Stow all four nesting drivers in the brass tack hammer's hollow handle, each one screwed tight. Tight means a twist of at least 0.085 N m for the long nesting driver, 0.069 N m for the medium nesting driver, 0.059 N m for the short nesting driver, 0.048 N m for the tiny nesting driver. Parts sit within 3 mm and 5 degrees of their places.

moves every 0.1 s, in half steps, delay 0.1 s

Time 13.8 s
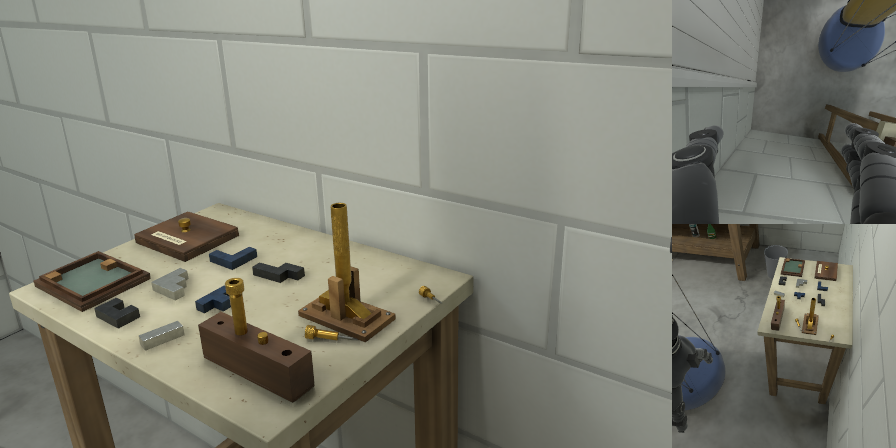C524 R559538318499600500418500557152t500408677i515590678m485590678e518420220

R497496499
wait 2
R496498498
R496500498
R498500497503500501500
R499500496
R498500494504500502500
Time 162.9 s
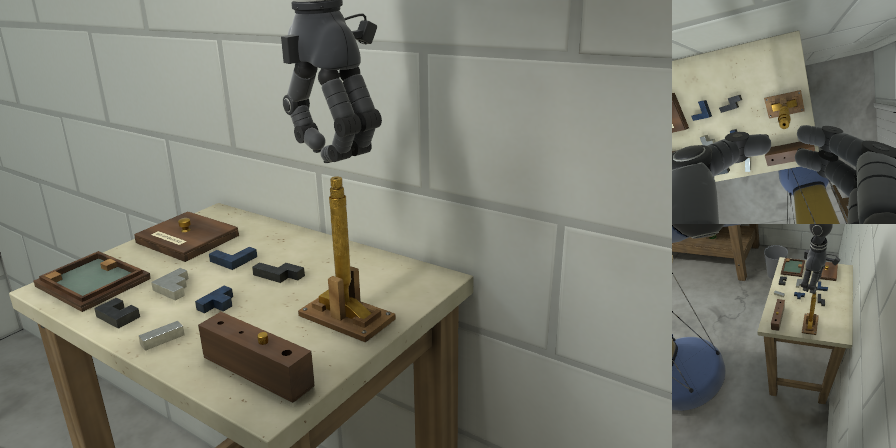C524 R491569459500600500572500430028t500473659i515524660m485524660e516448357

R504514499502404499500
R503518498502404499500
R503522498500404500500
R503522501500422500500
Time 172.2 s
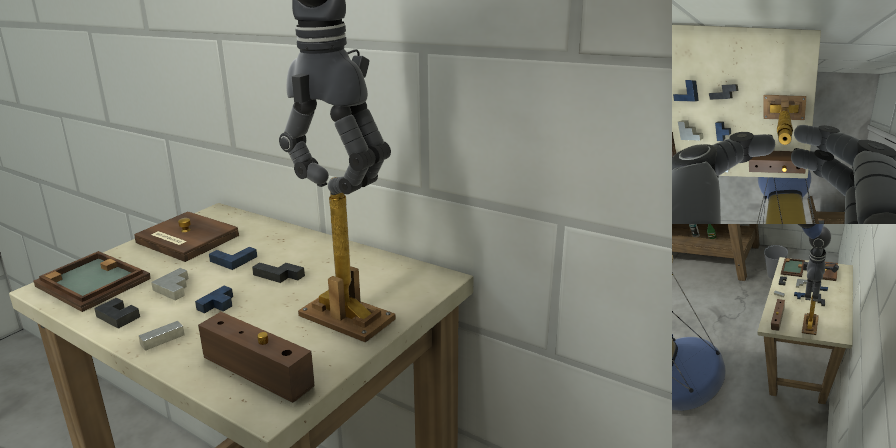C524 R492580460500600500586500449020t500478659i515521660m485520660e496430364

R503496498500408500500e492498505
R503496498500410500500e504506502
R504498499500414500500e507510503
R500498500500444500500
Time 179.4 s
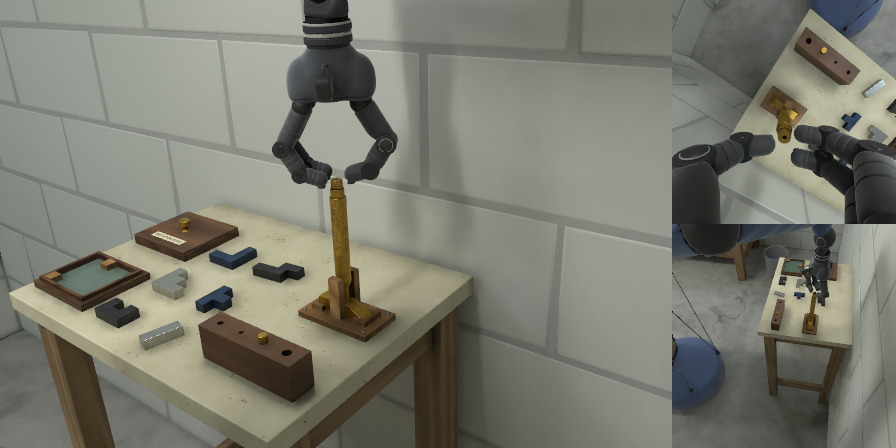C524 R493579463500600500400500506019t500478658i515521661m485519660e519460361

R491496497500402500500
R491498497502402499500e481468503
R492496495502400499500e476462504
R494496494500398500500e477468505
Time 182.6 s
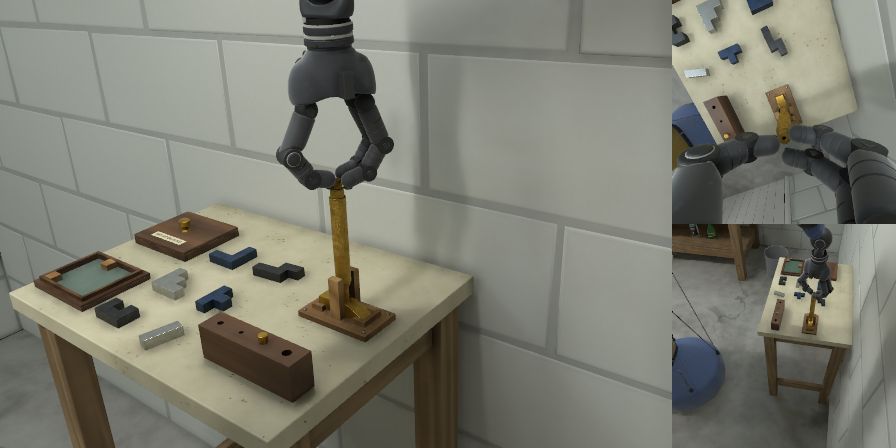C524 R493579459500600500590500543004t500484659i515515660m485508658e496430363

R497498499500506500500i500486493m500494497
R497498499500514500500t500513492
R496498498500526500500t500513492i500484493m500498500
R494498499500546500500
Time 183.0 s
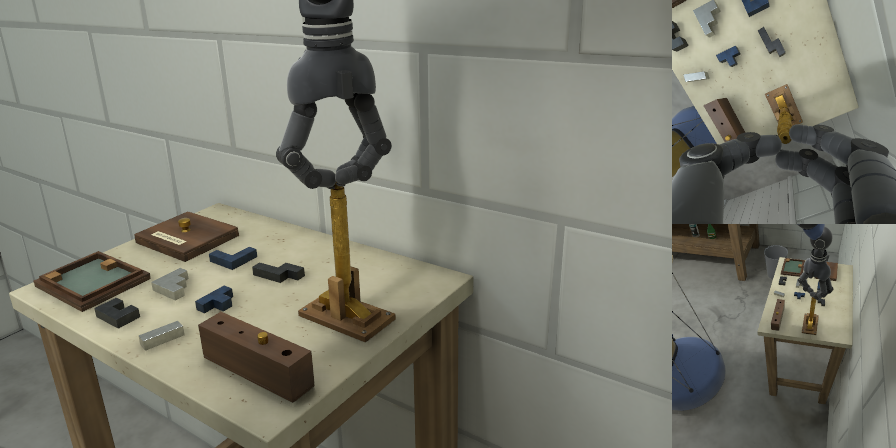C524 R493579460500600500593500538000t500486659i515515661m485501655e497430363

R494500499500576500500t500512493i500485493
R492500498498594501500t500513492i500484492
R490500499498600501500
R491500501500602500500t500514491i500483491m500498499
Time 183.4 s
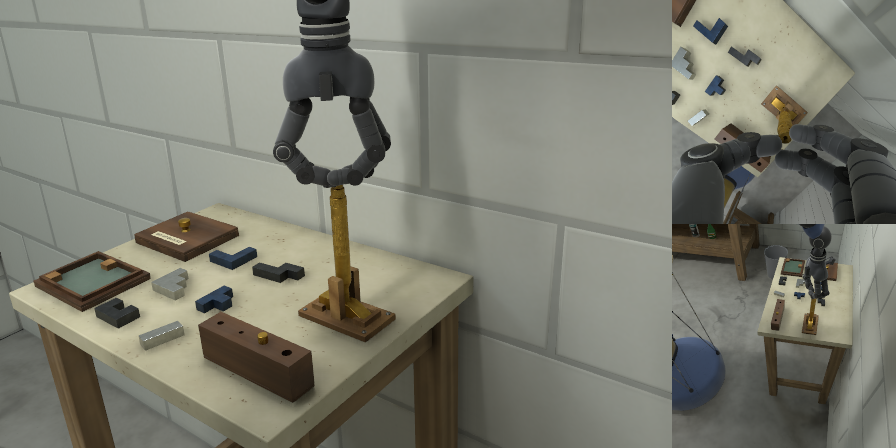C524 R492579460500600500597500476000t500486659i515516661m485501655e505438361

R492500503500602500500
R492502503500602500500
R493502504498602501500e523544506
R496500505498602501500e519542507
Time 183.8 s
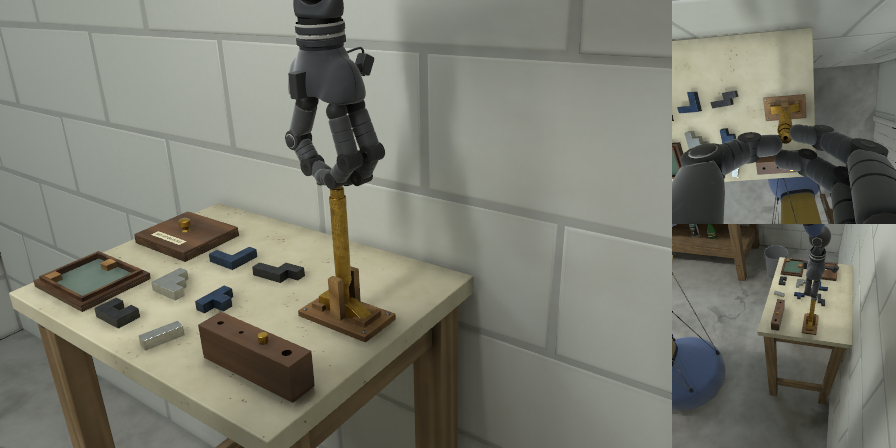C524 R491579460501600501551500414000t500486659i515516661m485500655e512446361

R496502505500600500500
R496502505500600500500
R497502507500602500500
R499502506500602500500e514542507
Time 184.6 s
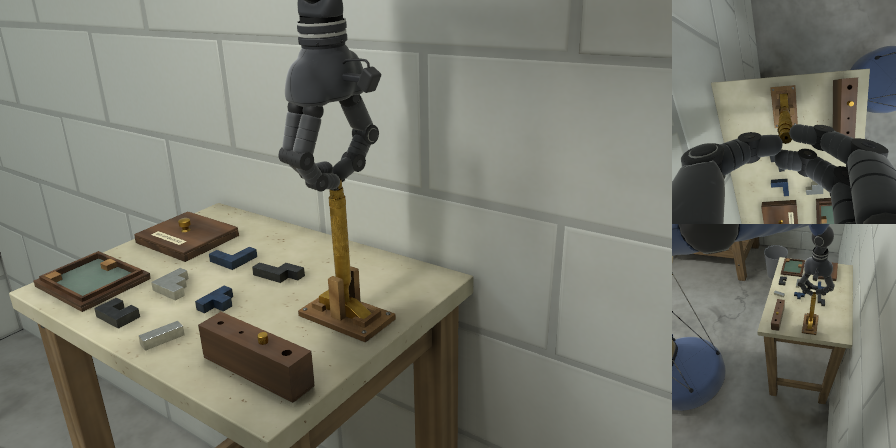C524 R492579463500600500414500448000t500486659i515516662m485500655e519462361

R501502502500596500500
R502502499500596500500e511536502
R502502499500598500500
R502502499500598500500
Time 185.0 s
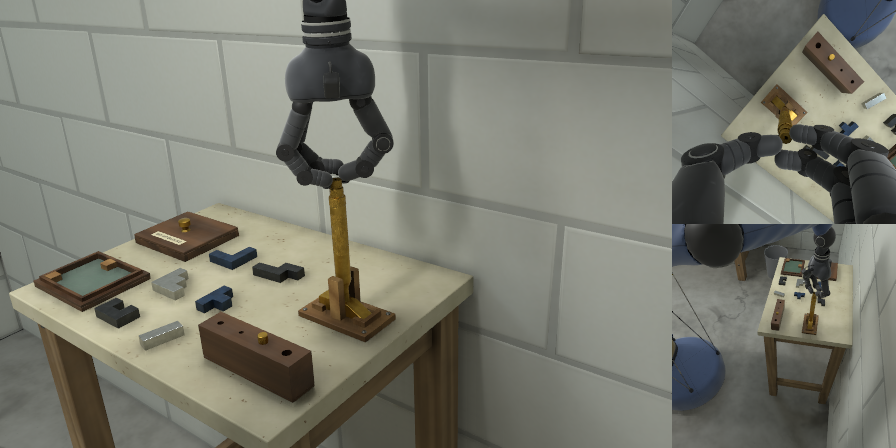C524 R493579463500600499402500521000t500486659i515516662m485500655e523469361

R501502497500596500500e512532497
R501502497500594500500
R499502496500592500500
R499502496500594500500e509528499
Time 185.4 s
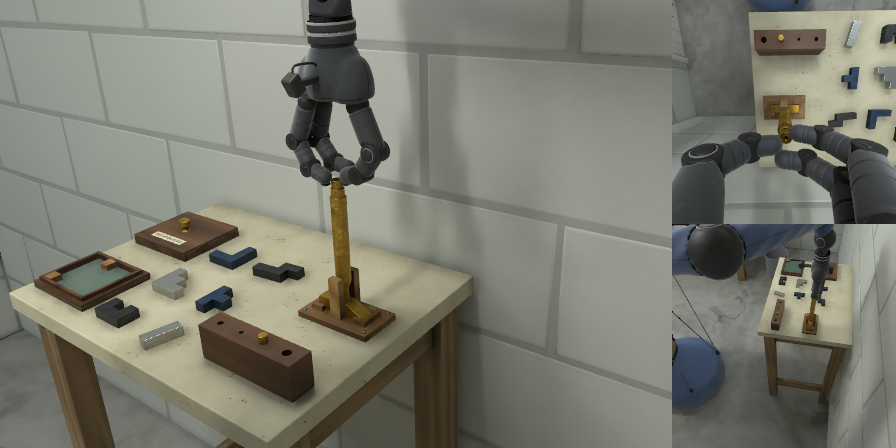C524 R494579462499600499442500581000t500486659i515516662m485500655e525475359

R498502497500592500500
R497502495500578500500t500513492i500482490
R496502498499542498500
hold
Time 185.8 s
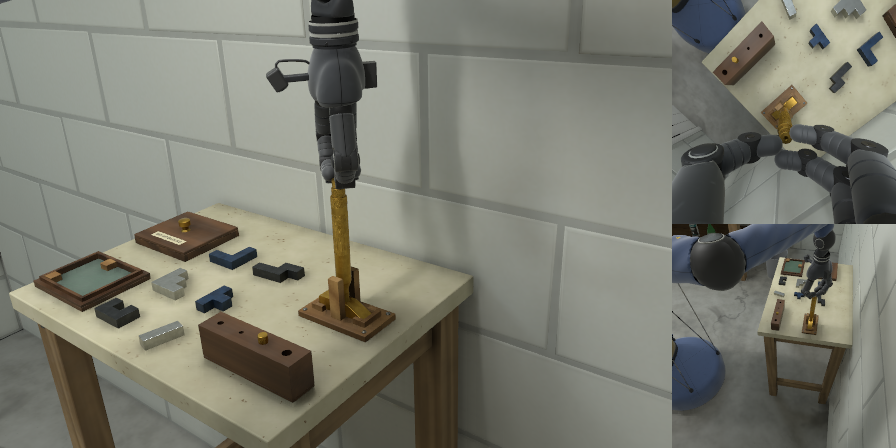C524 R494579461499600500500500600000t500486659i515516662m485500655e527479359

hold
R497498499500500500500
hold
hold
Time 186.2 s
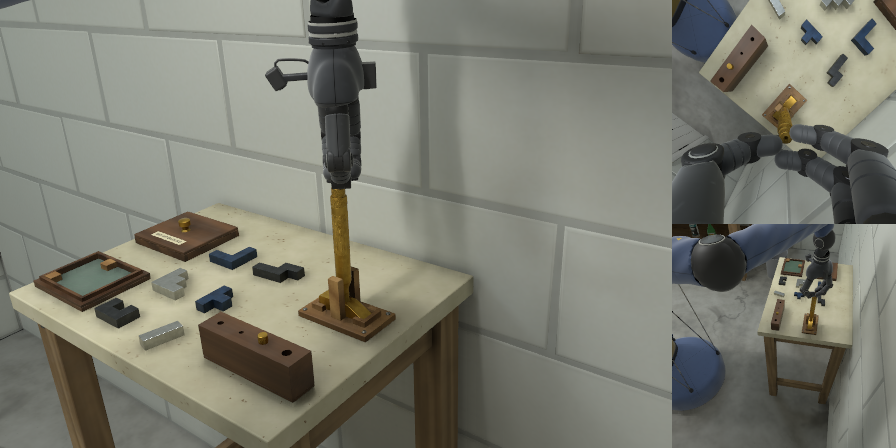C524 R494579461499600500503500600000t500486659i515516662m485500655e527479359

hold
R497496499500500500500
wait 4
R497500499500494500500t500507496i500489495m500499500e496498505
R497502502502482499500t500501500i500499500m500499500e493486504
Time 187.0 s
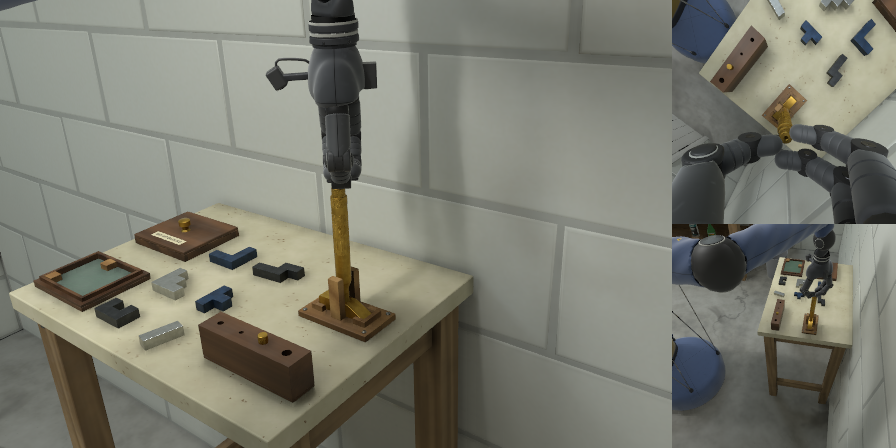C524 R494579461499600500502500600000t500486659i515516662m485500655e527478359

R497502502501452497500t500499500i500501500m500501500
R496502505499422498500t500497500i500503500m500503500
R494502506500410500500t500496500i500504500m500505500e486482511
R493498507500408500500t500493500i500507499m500512501
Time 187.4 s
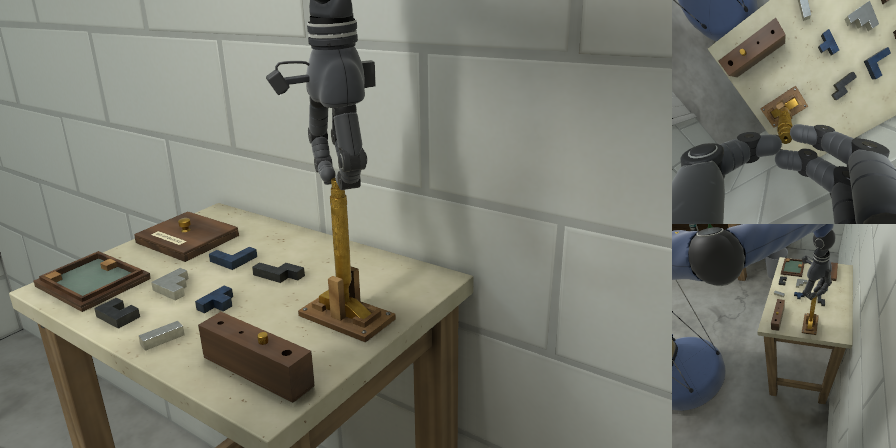C524 R494579462500600499459500591003t500484659i515518662m485502655e525474360

R493494504502406499500t500492500i500504499m500515503
R492496503502404499500t500496499i500501499m500513504
R493496500500404500500t500499499i500498499m500508503e485474507
R491498501500402500500t500501499
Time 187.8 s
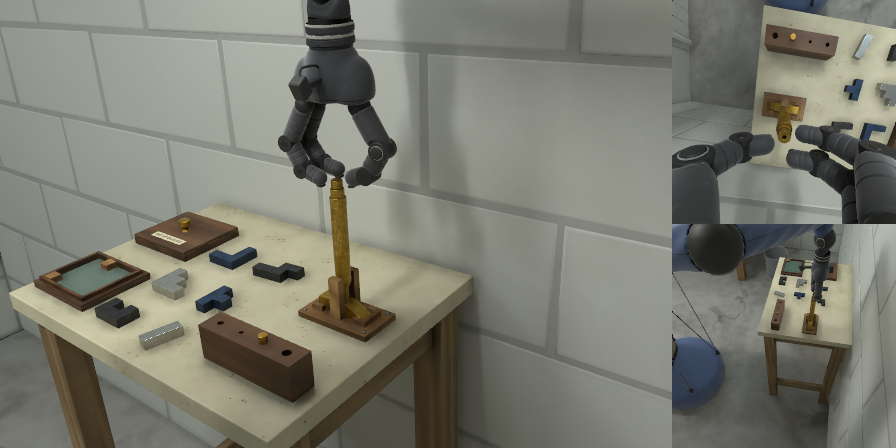C524 R493579463500600500408500540020t500477659i515522661m485517659e522468361

R488498500500402500500t500501500m500502501
R490496499502402499500e484472505
R492496498502404499500
R492496495502404499500
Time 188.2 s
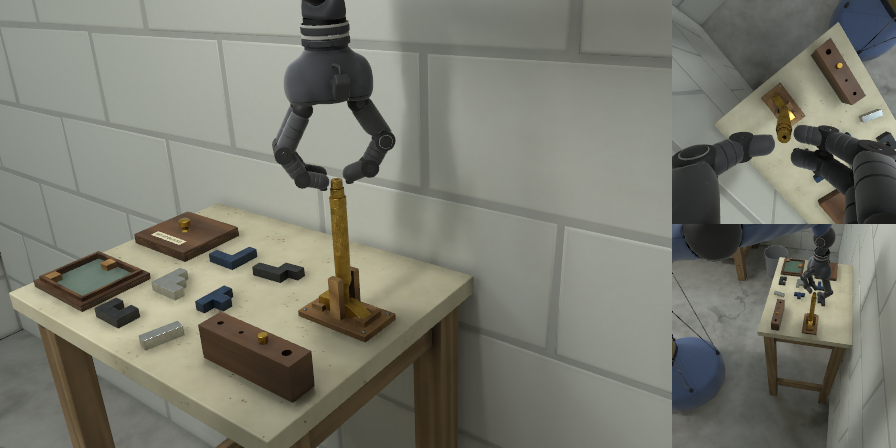C524 R492579463500600500406500466019t500478659i515520660m485519660e519460361

R491498494500402500500
R492496495499400498500e480468506
R494496494502400499500e477464505
R494496494500398500500
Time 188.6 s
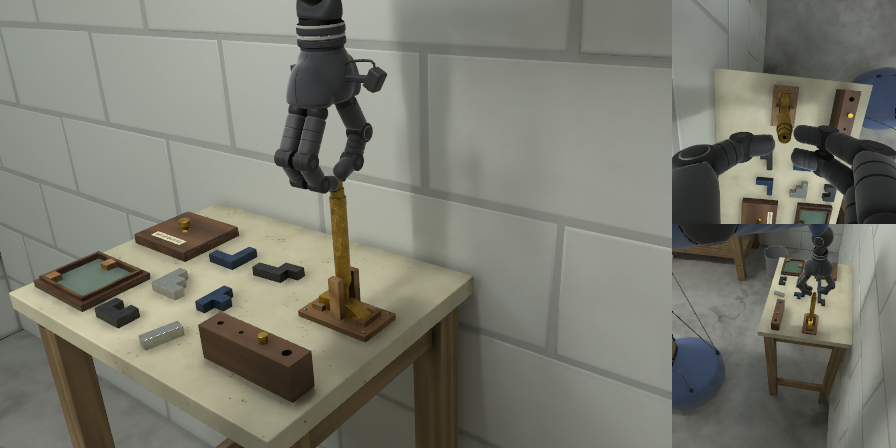C524 R491580462500600500447500415019t500478659i515520660m485520660e516455362

R497496492500412500500
R498496497500450500500
hold
hold
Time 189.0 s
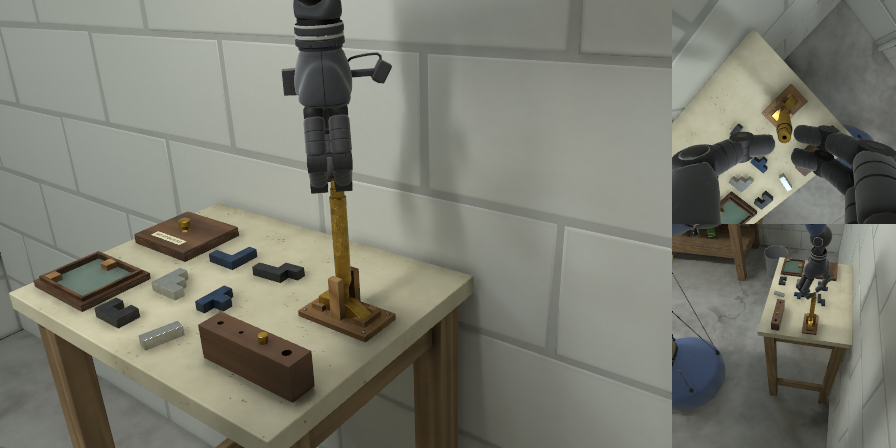C524 R491579461500600500507500400019t500478659i515520660m485520660e512449361

hold
R498496497t500505500i500495500m500495500
hold
R499496498t500505500i500495500m500495500
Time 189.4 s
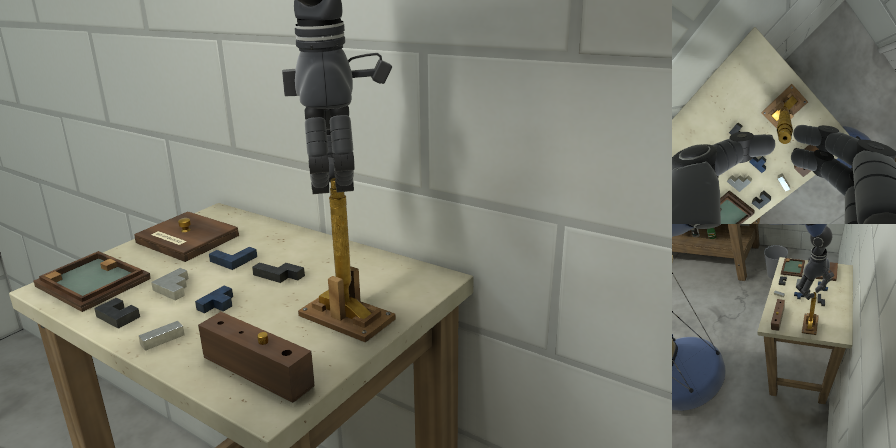C524 R491579461500600500506500400015t500480659i515518660m485517660e513449361

Rt500504500i500495500m500495500
Rt500499500i500495500m500495500
Ri500495500m500495500
Ri500500499m500495500
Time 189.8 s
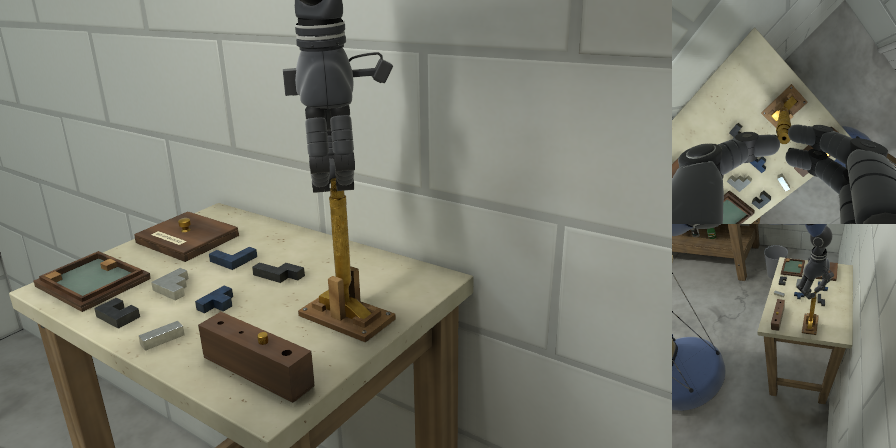C524 R491579461500600500506500400007t500483659i515514661m485511660e513448361

Rt500503498i500498498m500499499
R496498501t500509495i500494496m500496497
Rt500512493i500490495m500494495
R497496499502504499500t500509496i500491496m500496498
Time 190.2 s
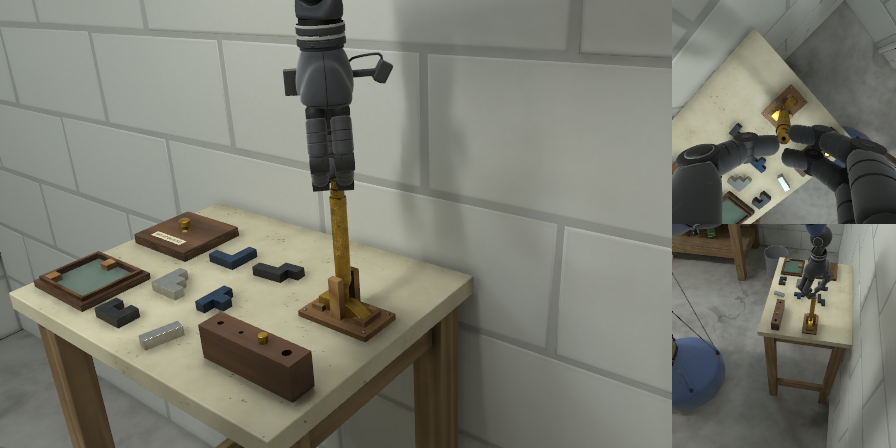C524 R491579461500600500506500400004t500484658i515514660m485506657e513449361

R497496499502510499500t500509496i500490496m500497499
R497498499500524500500t500509495i500489495
R497498502500540500500t500510495i500488495m500498500
R498498504500566500500t500511494i500486493m500498499e512530507
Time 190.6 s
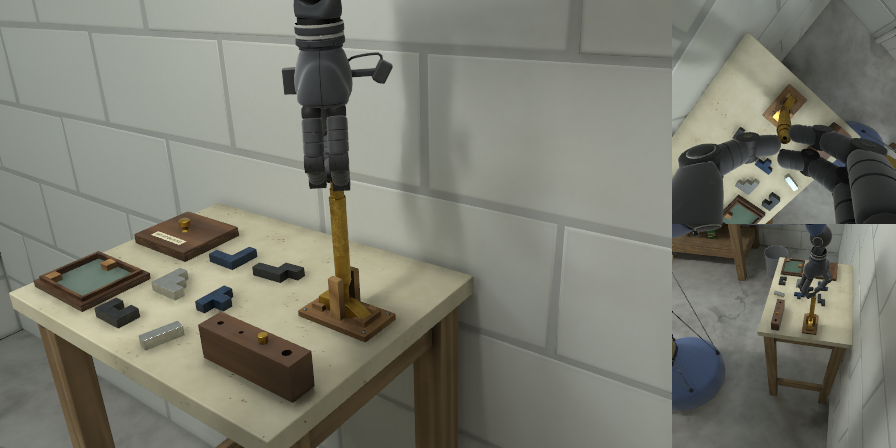C524 R491579461501600500487500401001t500485659i515515661m485503656e514451361

R499500506500588500500t500512493i500485493m500497499
R501500504500598500500t500513492i500484491m500497498e517540504
R502500503500600500500
R502500503500600500500
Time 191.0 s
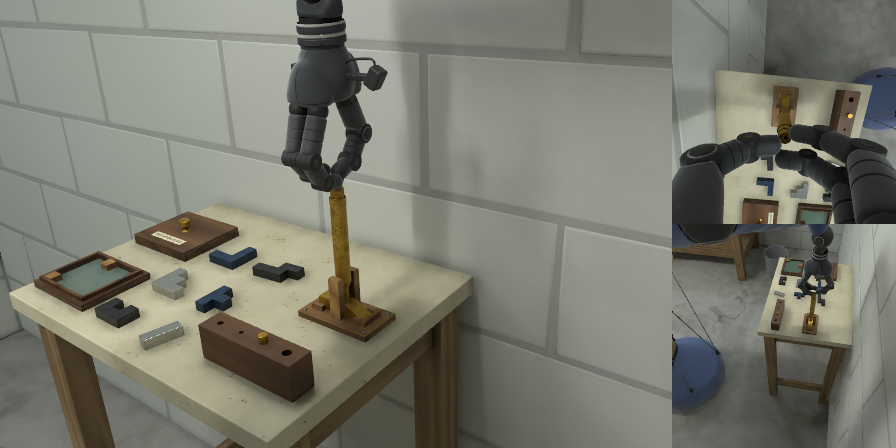C524 R492579462500600500425500434000t500486659i515515662m485500655e518458361

R502500503500598500500e516540502
R503500501500598500500
R503500501500600500500e513536501
R504500499500598500500
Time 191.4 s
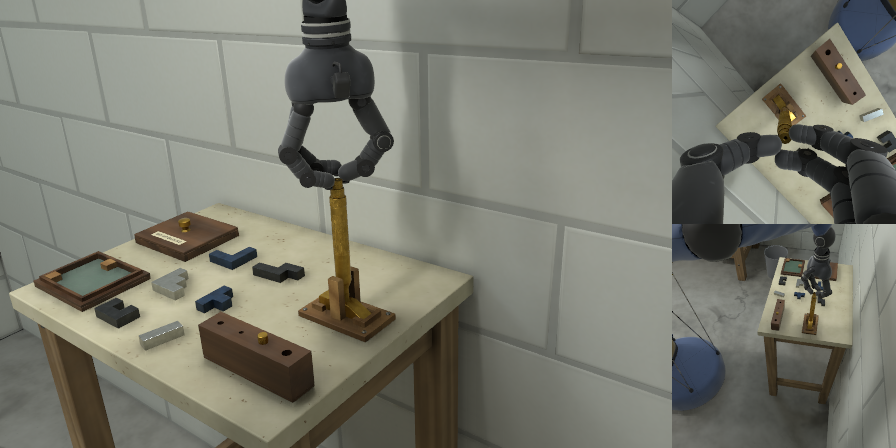C524 R493579463500600499400500506000t500486659i515515662m485500655e521465361

R503500498500596500500
R502500496500594500500e512532500
R501500494500594500500
R501500494500592500500e508518497
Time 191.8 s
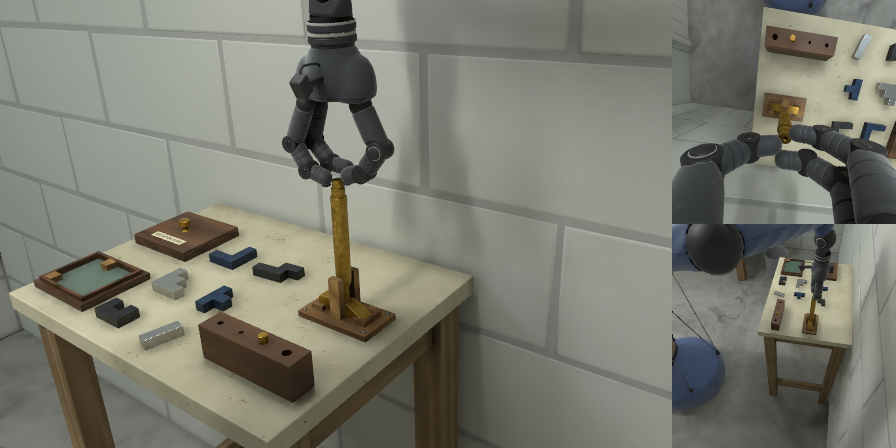C524 R494579462499600500430500571000t500486659i515515662m485500655e524472360

R501500494500586500500e494480499
R499500496499576498500e481452503
R499500496499564498500e479452504
R499500496500552500500e485466503
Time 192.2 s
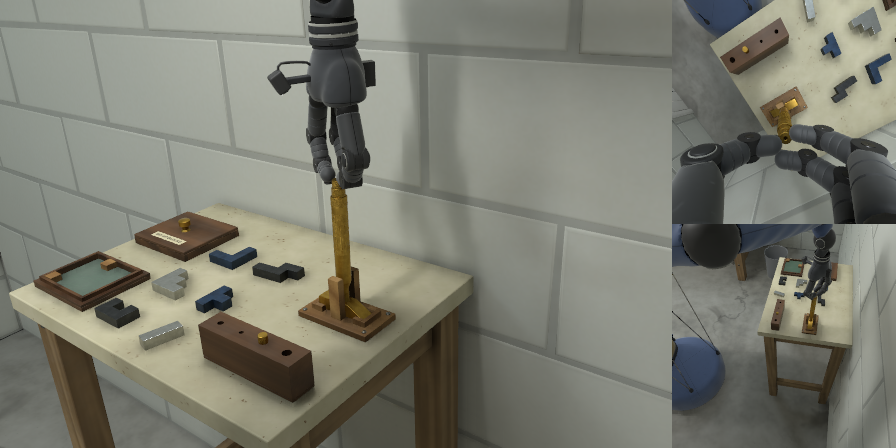C524 R495579461500600500482500598000t500486659i515515662m485500655e522463359

R499500496500542500500
R499500496500530500500
R498500497500514500500
hold
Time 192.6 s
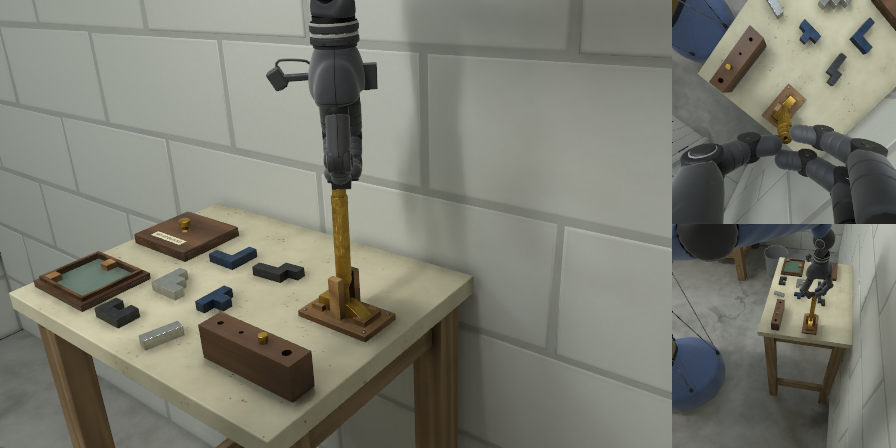C524 R495579461499600500505500600000t500486659i515515662m485500655e522462358

hold
R499500498499514498500
R498500497499526498500
R498500497500518500500t500511493i500482491m500499500e499504503
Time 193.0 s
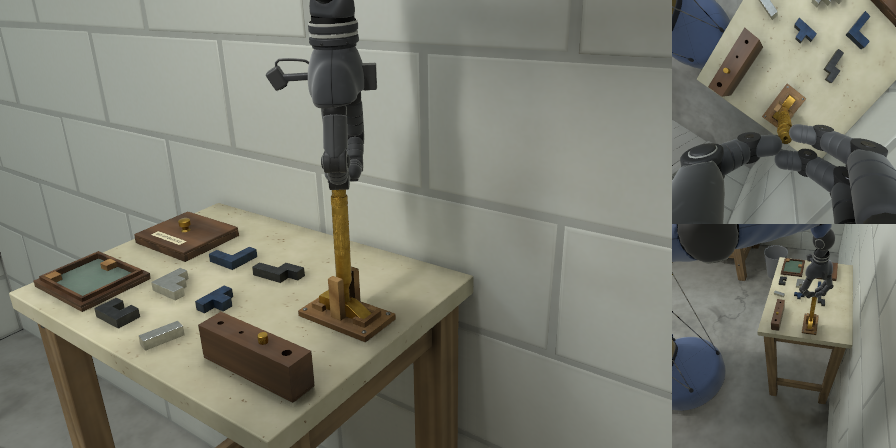C524 R494579461500600500515500599000t500486659i515515662m485500655e522463359

R499500498500506500500
hold
R499500498
R497498499500500500500
hold
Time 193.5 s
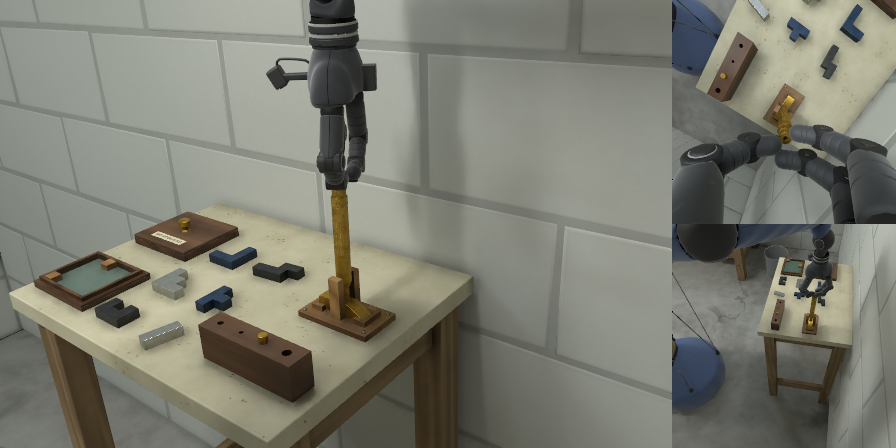C524 R494579461499600500518500598000t500486659i515515662m485500655e522463358

hold
hold
R497496499
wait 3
Rt500511493i500484491
R499498498t500505497i500491496
R499500498t500499500i500499500m500501500
R501500497499500498500t500498500i500502500m500502500
Rt500497500i500503500m500503500
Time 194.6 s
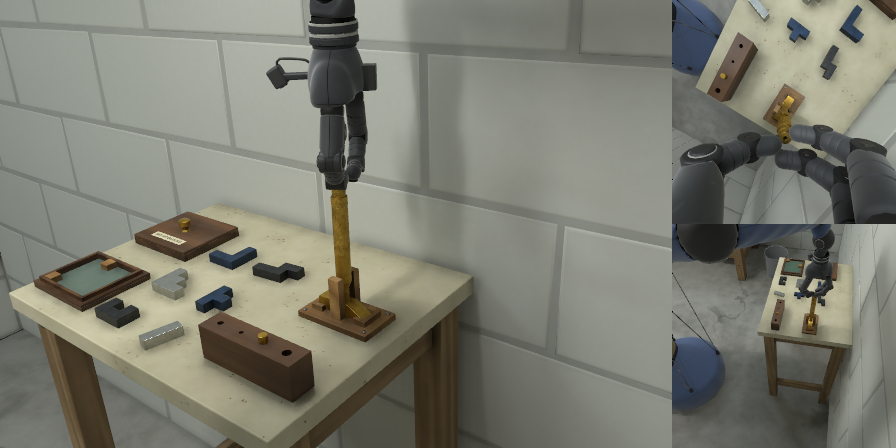C524 R494579461499600500518500598000t500485659i515515662m485500655e522463358

R497500499t500496500i500505500m500504500
Rt500492500i500508499m500514502
Rm500516503
Rt500496500i500502499m500514504
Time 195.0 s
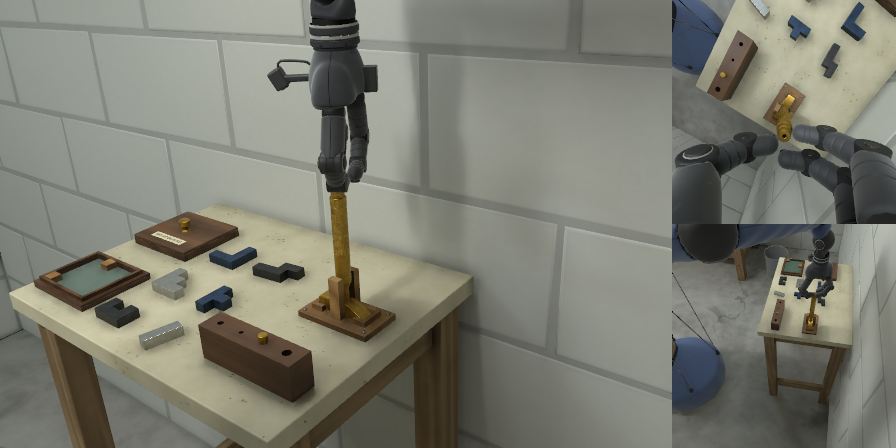C524 R495579461500600500518500598014t500479659i515522662m485510656e522463358

Ri500499499
Rm500504502
hold
hold
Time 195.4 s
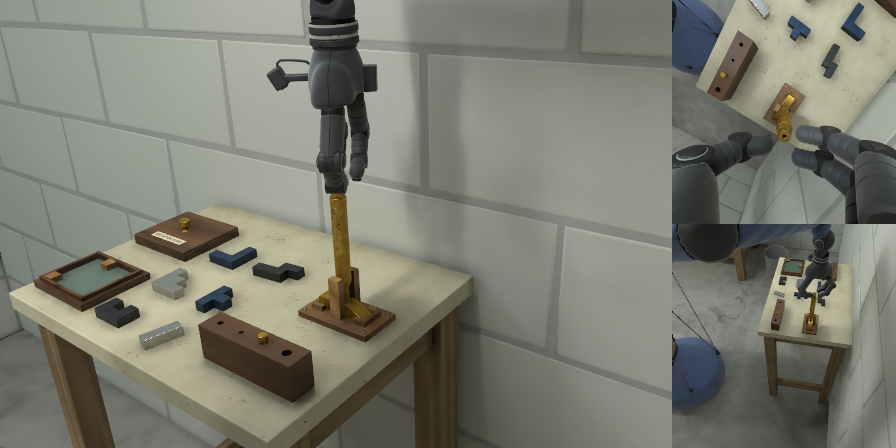C524 R495579461500600500518500598023t500476659i515522661m485521660e522463359

Rm500501500
hold
R485484484500478500500
R463464462500446500500
R452464448500420500500t500501499e500454474
R448484446500402500500e497460481
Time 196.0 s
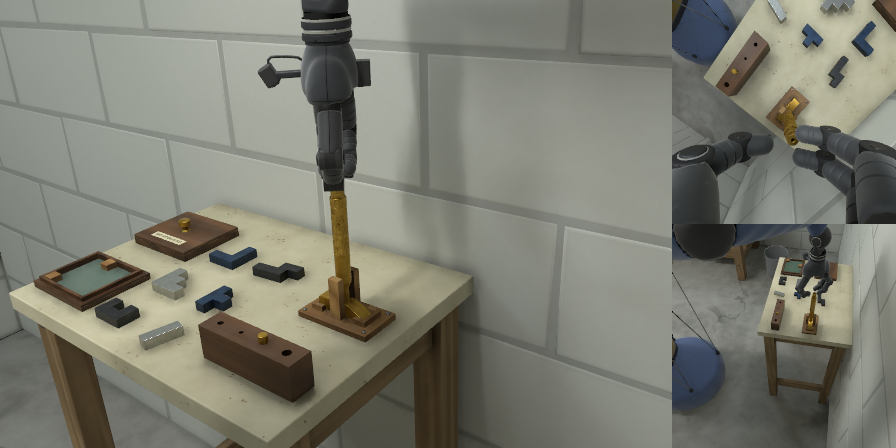C524 R490575455500600500490500599023t500476659i515522661m485521660e523455354

R450508452500396500500e495472489
R456524457499394498500e492480498
R460530464498394501500e491486501
R461536466498394501500e491488504
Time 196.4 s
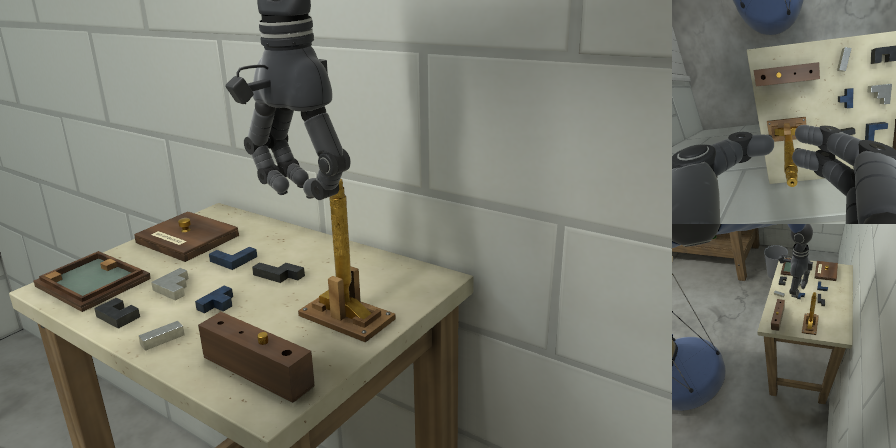C524 R480578445501600500421500561022t500477658i515522661m485521660e521449352

R465540468500396500500e489492509
R466542470500396500500e489496512
R469548470500396500500e488500515
R469554470500396500500e486502519
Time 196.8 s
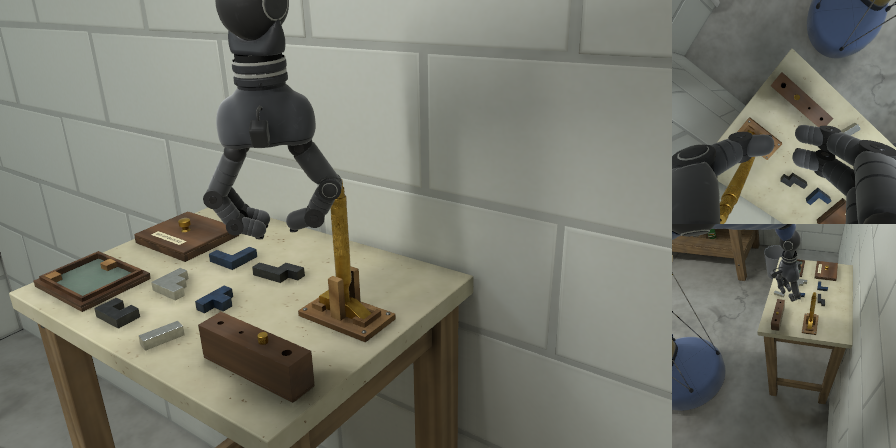C524 R473588438500600500401500484022t500477658i515522661m485521660e518447354

R468558469500398500500e487506520
R468562466500402500500e488512522
R473556470500420500500e504532517
R480546477500444500500e529562505
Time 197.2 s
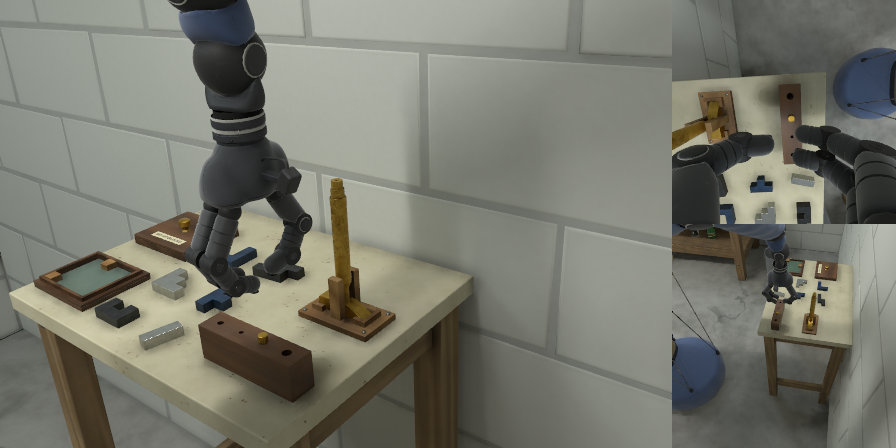C524 R466602431501600499440500420022t500477658i515522661m485521660e515449359

R490534485500468500500e536562496
R496524493e525550498
R497510499500498500500e514532500
R496502501
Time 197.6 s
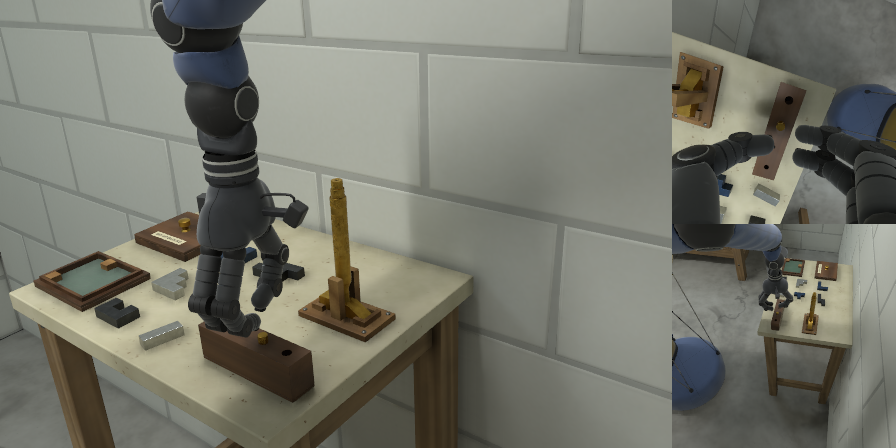C524 R465609428500600500458500409022t500477658i515522661m485521660e520460359

hold
hold
hold
hold
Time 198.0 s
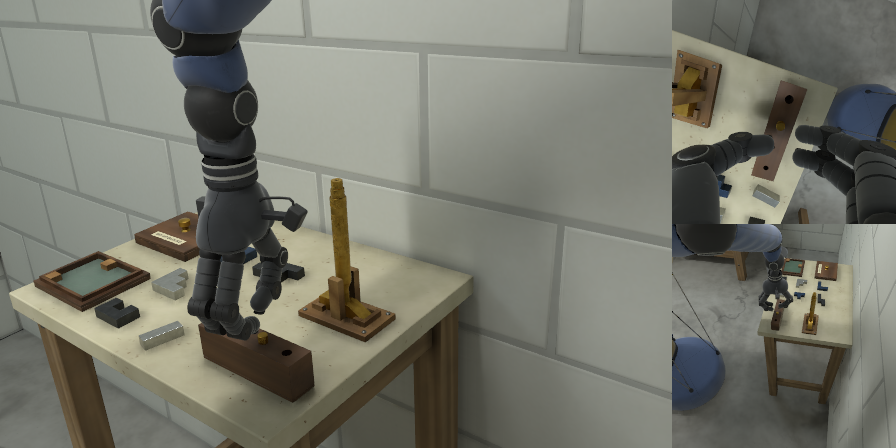C524 R465609428500600500458500409022t500477658i515522661m485521660e521460359

hold
R500496500
hold
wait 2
R497502499
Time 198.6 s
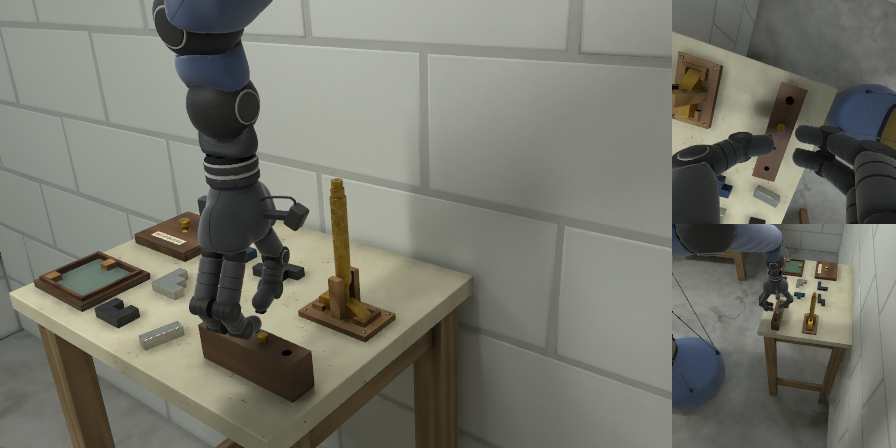C524 R465609428500600500458500409022t500477658i515522661m485521660e521460359

R498506501
R499508503
R502506503
R501506502
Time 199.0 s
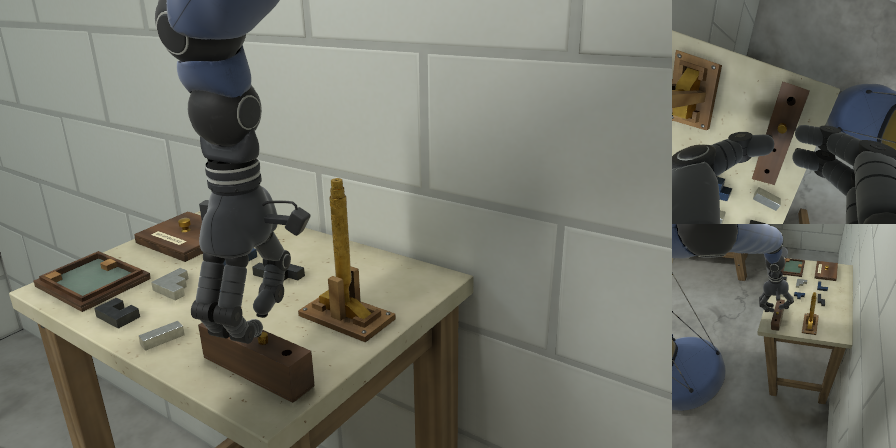C524 R465611429500600499458500409022t500477658i515522661m485521660e521461359

R501508502
R499508503
R499508503
R498508501
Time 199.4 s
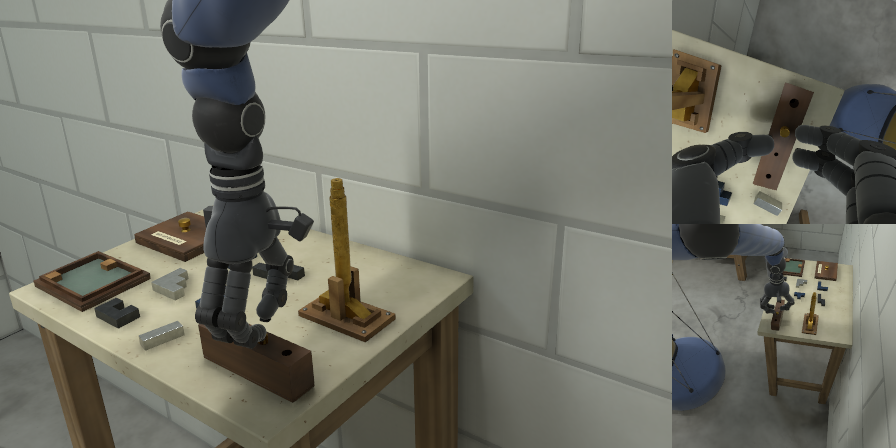C524 R466613430500600499458500409022t500477658i515522661m485521660e521463360

R497510499
R499510498
R499508498
R497508499
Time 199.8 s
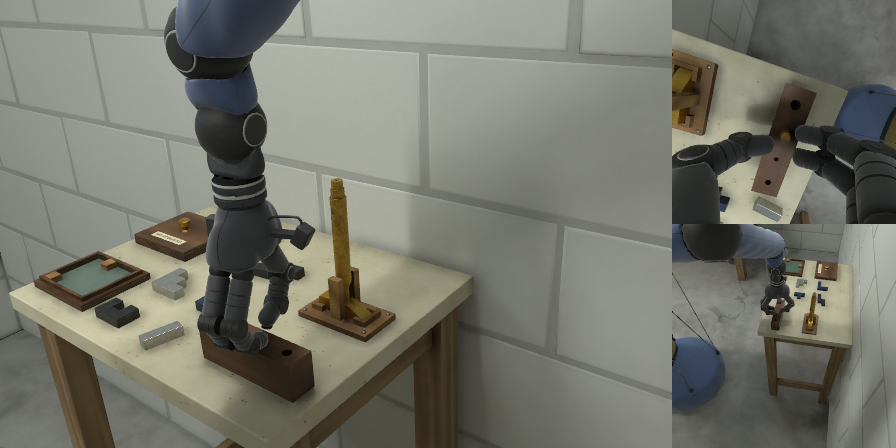C524 R466616429500600499458500409022t500477658i515522661m485521660e521465361

R497508499
R497508499
R497508499
R497496499i500499500
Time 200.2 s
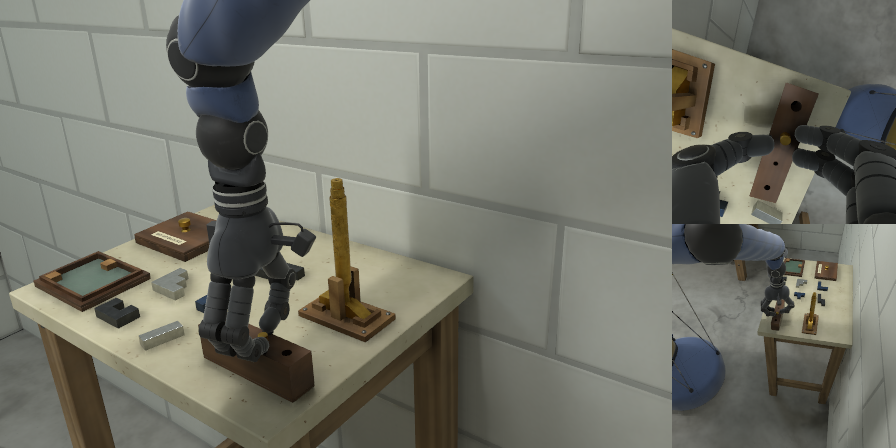C524 R466618429500600500458500409022t500477658i515522660m485521659e521466361

hold
hold
hold
hold
hold
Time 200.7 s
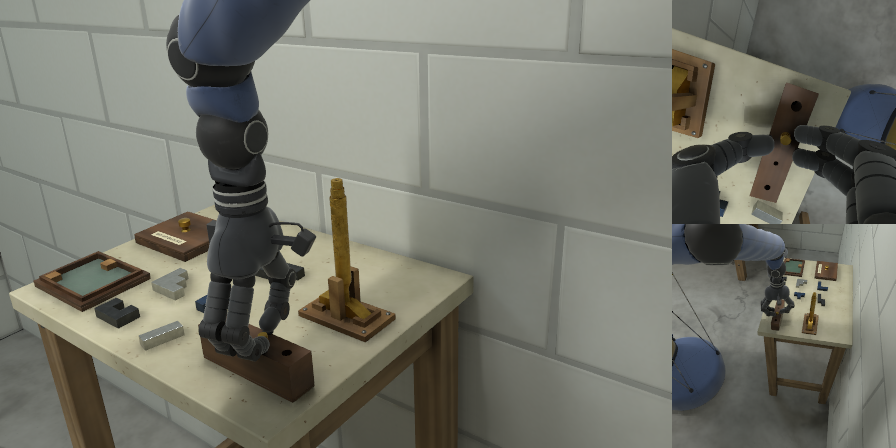C524 R466617429500600500458500409021t500477658i515521660m485521660e521466361

Rt500505500i500495500m500495500
hold
Ri500495500m500495500
Rt500503500i500495500m500495500
Rt500503500i500495500m500495500
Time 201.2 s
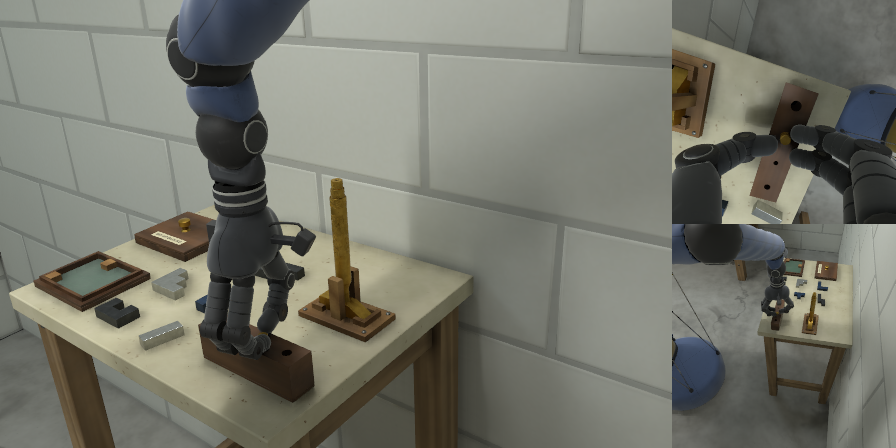C524 R466617429500600500458500409012t500482658i515516660m485516660e521466361

Rt500503500i500495500m500495500
Rt500504500i500495500m500495500
Rt500499500i500500499m500495500
Rt500500499i500499499m500500499
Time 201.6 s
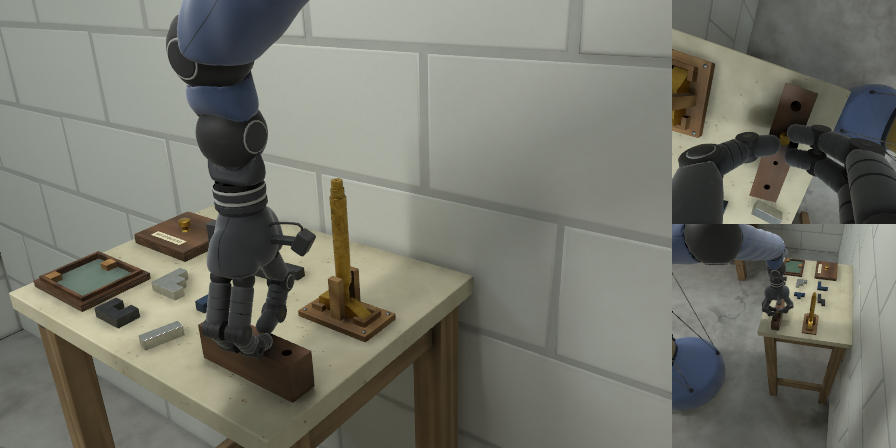C524 R466617429500600500458500409004t500485659i515513661m485510660e521466361

Rt500502498i500497498m500500499
Rt500505498i500495498m500499499
Rt500506497i500494497m500497498
hold
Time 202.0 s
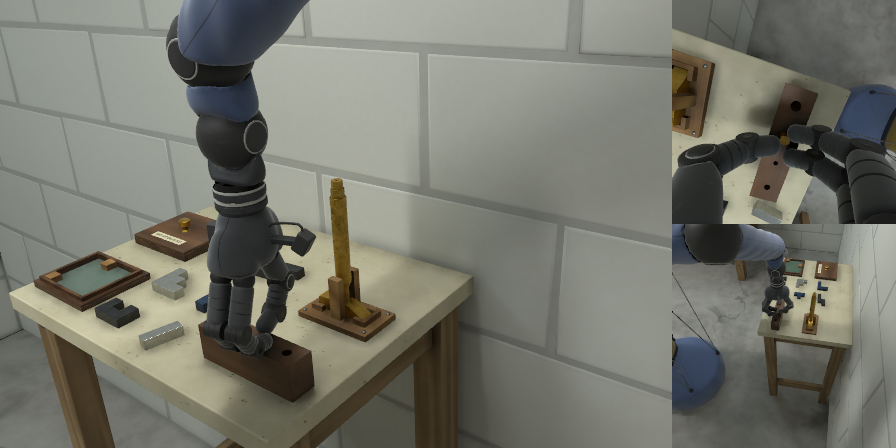C524 R466617429500600500458500409003t500485658i515513660m485509659e521466361

Ri500493497m500497499
Rt500504498
R498494501
R498482501t500505498i500492497
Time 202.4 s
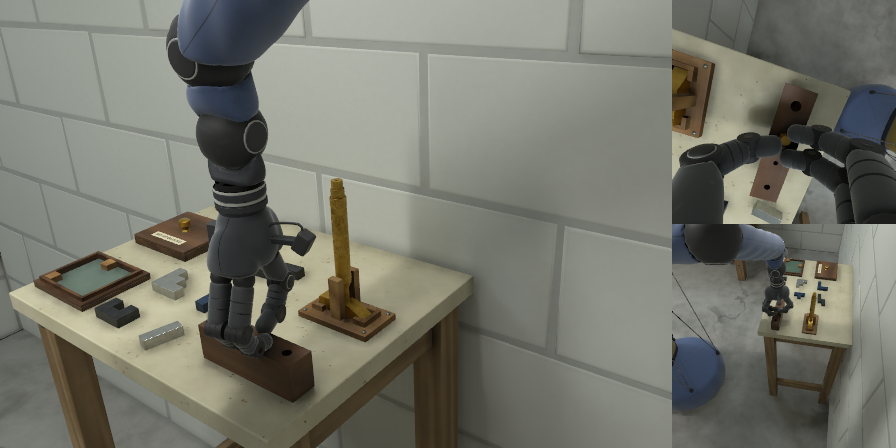C524 R466617429500600499458500409001t500486658i515513661m485506658e521466361

R499464503502496499500
R505446511502478499500i500491496m500499500
R513434520500456500500
R520426527499434498500e477434491
